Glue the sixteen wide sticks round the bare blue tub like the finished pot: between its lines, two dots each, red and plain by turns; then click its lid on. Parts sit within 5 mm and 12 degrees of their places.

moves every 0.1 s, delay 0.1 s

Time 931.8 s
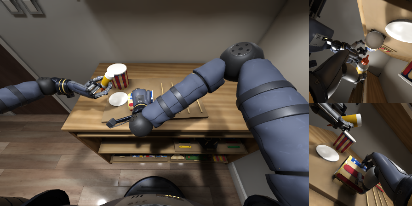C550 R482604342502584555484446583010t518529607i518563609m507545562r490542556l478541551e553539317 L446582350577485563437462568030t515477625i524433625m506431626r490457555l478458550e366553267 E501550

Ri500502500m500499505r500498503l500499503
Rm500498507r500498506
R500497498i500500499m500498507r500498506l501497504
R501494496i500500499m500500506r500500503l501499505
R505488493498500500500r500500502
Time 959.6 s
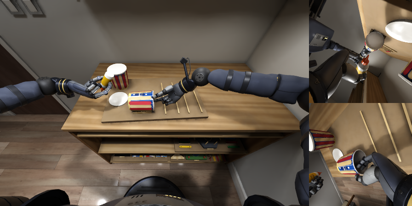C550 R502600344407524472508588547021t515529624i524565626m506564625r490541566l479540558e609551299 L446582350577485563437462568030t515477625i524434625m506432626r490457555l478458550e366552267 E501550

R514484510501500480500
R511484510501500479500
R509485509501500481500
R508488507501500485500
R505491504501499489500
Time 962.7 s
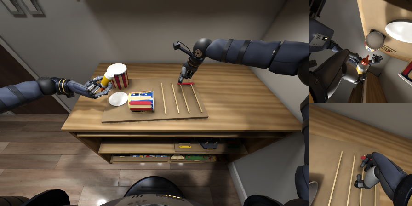C550 R536603378471593478521529593013t517526606i518565608m506543574r490540566l478539559e597535305 L446582350577485563437462568030t515477625i524434625m506432626r490457555l478458550e366552267 E501550

R523511526513483489500t499496500i500496499m500501499
R522513526513484489500t500499500i500499500m500501500
R521519525513485490500i500498499
R519525521511486492500t501506498i501495498m500500498r500500498l501501498
R512527513507491495500t500501500i500499500m500500501r500499500l501500500
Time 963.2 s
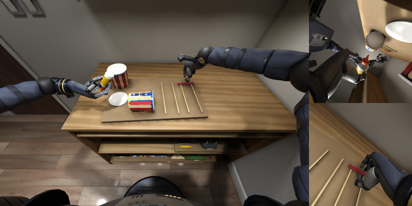C550 R548611393495600496494503600010t517528606i518563608m506544574r490540566l478539559e597540306 L446582350577485563437462568030t515477625i524434625m506432626r490457555l478458550e366552267 E501550

R505524505t500501501i500502501m500500501r500500501l500500501
R500514501t500500501i499503501
R499504500501500500500e497498502
Re499496500
R500499499
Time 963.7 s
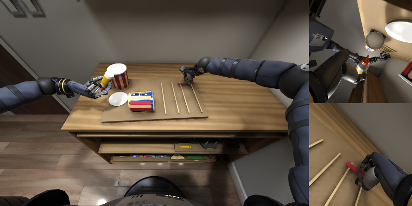C550 R552621397500600502485498599008t518531606i518563608m506544574r490540566l479539560e596546307 L446582350577485563437462568030t515477625i524434625m506432626r490457555l478458550e366552267 E501550

hold
hold
hold
R500504500
R500509499
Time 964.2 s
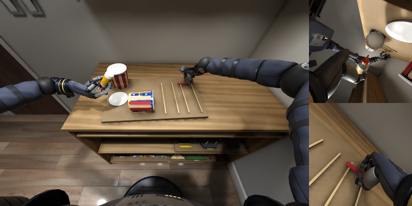C550 R552621397500600503485497599008t518531606i518563608m506544574r490540567l478539560e596546307 L446582350577485563437462568030t515477625i524434625m506432626r490457555l478458550e366552267 E501550

R500509499
R500506500
R500502500500501500500
hold
hold
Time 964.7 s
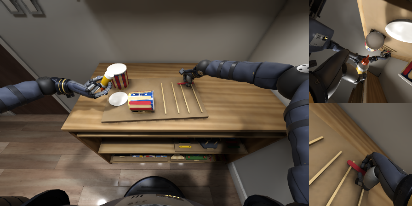C550 R552624397500600503486497599008t518531606i518563608m506544574r490540567l478539560e596547308 L446582350577485563437462568030t515477625i524434625m506432626r490457555l478458550e366552267 E501550

hold
Rt500505500i501495500
hold
Ri501495500
Rt500500499i500498499r500500499
Rt500503497i500496497m500500498r500500497l500500498
Ri501495497m500500497l501500497
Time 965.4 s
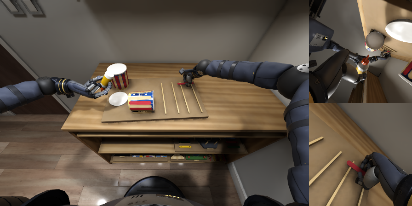C550 R552624397500600503486497599004t517533607i518560609m506544574r490540566l478539560e596547308 L446582350577485563437462568030t515477625i524434625m506432626r490457555l478458550e366552267 E501550

R499493499t501506497m500500497r500500497
R498480498t501505498m500500497r500500497l501501497
R493470490m500500497r500500497
R483467477500501499500m500500497r500500497l500500498e507475493
R476468468m500500497r500500497l500500498e506472492
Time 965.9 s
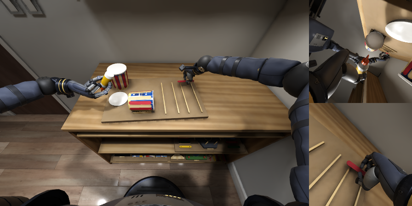C550 R550617395500600503486497599005t518533606i519560608m506544569r490540561l479540555e598543306 L446582350577485563437462568030t515477625i524434625m506432626r490457555l478458550e366552267 E501550

R473469465e505475492
R473471465499501499500m500500497r500501497l500501498e502477493
R473471465e499477494
R471473464499501499500m500500497l500501498
R468475464499501499500m500501498r499501499
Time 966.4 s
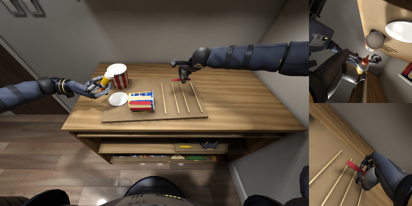C550 R538602379501600503488497599005t518532607i519560608m506544565r491541558l479540553e600530302 L446582350577485563437462568030t515477625i524434625m506432626r490457555l478458550e366552267 E501550

R464481466500501498500
R460489468500502498500
R457496470499502498500r500502499l500501500e469486511
R455499471499502498500e463487512
R454501474500502498500e458491513
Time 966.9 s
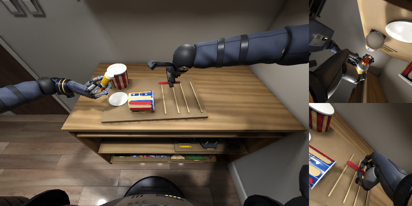C550 R519592360504600503491497600005t518532607i519560608m506545563r490542556l478541551e590521305 L446582350577485563437462568030t515477625i524434625m506432626r490457555l478458550e366552267 E501550

R452503478500502498500e454495513
R451505485499502499500e450499512
R449508492499502499500
R458511497500502499500
R474516499
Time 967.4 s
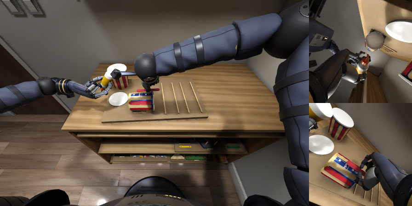C550 R490594349508600502495498600005t518532607i519560608m506545563r490543556l478542551e564519311 L446582350577485563437462568030t515477625i524434625m506432626r490457555l478458550e366552267 E501550

R489514500
R498507500500500500500
hold
hold
hold
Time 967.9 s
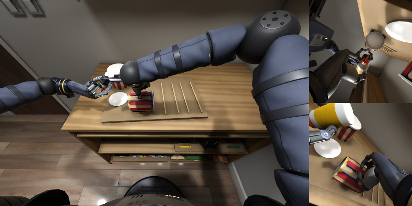C550 R483599348509600502496498600005t518532607i519560608m506545563r490543556l478542551e555523313 L446582350577485563437462568030t515477625i524434625m506432626r490457555l478458550e366552267 E501550

hold
hold
hold
hold
R500503501501498500500
R501506501502497499500
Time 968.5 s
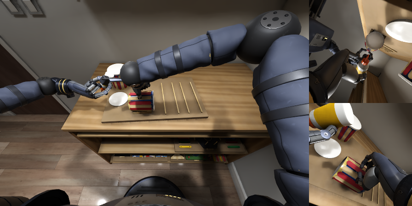C550 R483599348509600502496498600005t518532607i519560608m506545563r490543556l478542551e556523313 L446582350577485563437462568030t515477625i524434625m506432626r490457555l478458550e366552267 E501550

R501506501501498499500
R501503500
hold
hold
hold
hold
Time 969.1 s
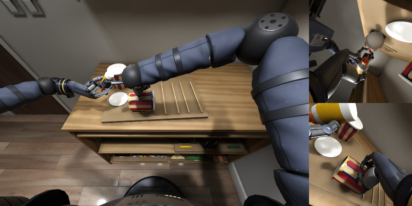C550 R483601349510599504493497600005t518532607i519560608m506545563r490543556l478542551e556524313 L446582350577485563437462568030t515477625i524434625m506432626r490457555l478458550e366552267 E501550

hold
Rt500504498i500496498
Rt500501499i500499499
Rt500499500i500501500
Rt500497500i500502500
R500500500t500496501i500504500
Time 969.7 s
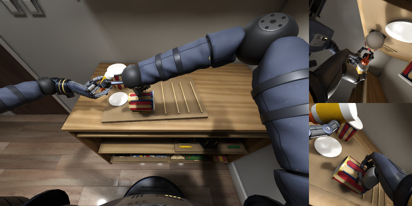C550 R483601349510599504493497600006t518532606i519560608m506545563r490543556l478542551e556524313 L446582350577485563437462568030t515477625i524434625m506432626r490457555l478458550e366552267 E501550

Rt500497500
hold
hold
Ri500501500m500499505r500498504l501498503
R500498499i499501500m500498507r500499503l500499503
R501494499m500499507r500498506l500498505
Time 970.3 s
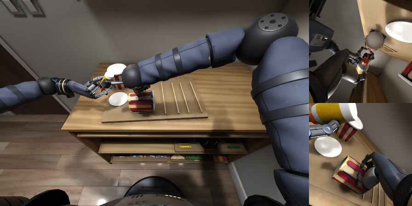C550 R483601349510599504493497600011t518528606i518564608m506545563r490543556l478542551e556524313 L446582350577485563437462568030t515477625i524434625m506432626r490457555l478458550e366552267 E501550

R504486500500500502500m500500506r500499504l500499503e508490496
R511481500500500504500r500500504l500500503
R529484500499500508500m500500503r500500502l501500502
R545490501498500513500r500500502
R552494502497500515500r500500502l500500501e573505484
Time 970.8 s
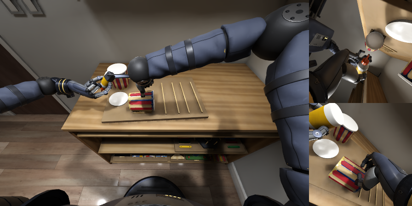C550 R489594349503600503493497600011t518528606i518565608m506543573r490541563l478540557e566521312 L446582350577485563437462568030t515477625i524434625m506432626r490457555l478458550e367552267 E501550

R550496502497501514500r500500502l500500501
R539496501498501511500r500499501
R526498500499500508500r500499501
R513499500499500504500l501499501
Lt501490498i500503499
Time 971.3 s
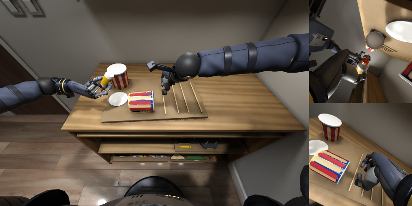C550 R510592349480598500494499600011t518528606i518565608m506543574r490540566l478540559e597526302 L446582350577485563437462568030t515477625i524434625m506432626r490457555l478458550e366552267 E501550

hold
hold
hold
Rt500498504i499504506m500500504
Rt500487514i498516515m499505523
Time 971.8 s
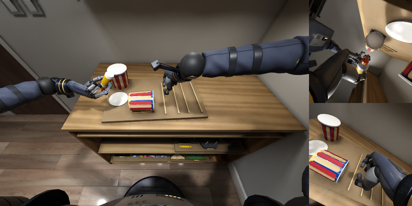C550 R512592349479598499495500600011t518528606i518565608m506543574r490540566l479539560e599526302 L446582350577485563437462568030t516477625i524433625m506432626r490457555l478458550e366552267 E501550

Rt500473517i503529516m498529543
Rt499469512i505529509m498552543
Rt499474502i504520501m500550524
Rt498486498i505509498m502535506
Ri503504499m502516500
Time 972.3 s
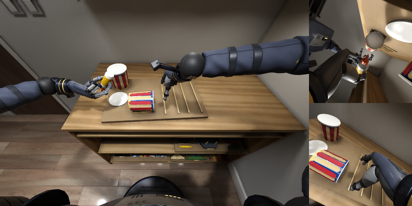C550 R512592349479598499495500600092t517492624i521603625m504595626r490540566l479539560e599526302 L446582350577485563437462568030t516477625i524433625m506432626r490457555l478458550e366552267 E501550

hold
Rt499499500
R501500500500500501500t499509502i500496501m500496500
R501501499496502505500t500517502i500488501m500489500 Lt499491498
R502502498492504509500i500488501m500488500
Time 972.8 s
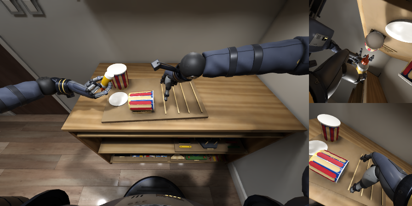C550 R512592349478598499495500600094t515493624i523602626m506603625r490540566l479539560e599526301 L446582350577485563437462568030t516477625i524433625m506432626r490457555l478458550e366552267 E501550

R503503497489507513500t500509500i501490500m500489500
R504504496487508516500t500508500i501490500m500488500e517513492
R504505495485509518500t500510500i500491500m500488500e518514491
R504505495485509518500t500509500i500491500m500488500
R504505494485509518500t500508499i500490499m500488499
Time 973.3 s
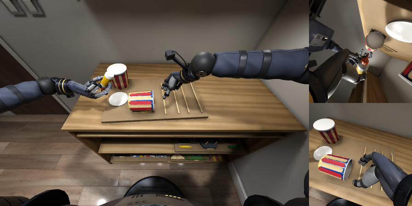C550 R512594347451585482506524597056t515512625i524583626m506583626r490540566l479539560e606533298 L446582350577485563437462568030t516477625i524434625m506432626r490457555l478458550e366552267 E501550

R504505494485509518500t500508499i500489499m500488499
R504505494485509518500t500509500i500494500m500495500
R503506494485509518500t500503500i500496500m500496500
R503506494485509519500t500503500i500496500
R502507494485509518500i500498500m500499500
